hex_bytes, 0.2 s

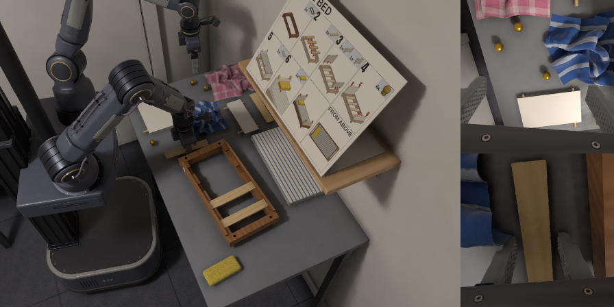R -148 1246 939, 0 100 0, 39 0 -92, 44. L -124 1046 1189, 0 100 0, 19 0 -98, 110. Base. Camera 2019, 1 81 59, 100 -1 0

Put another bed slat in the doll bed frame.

8007F97FE800800800A52800800800800800800000800800800
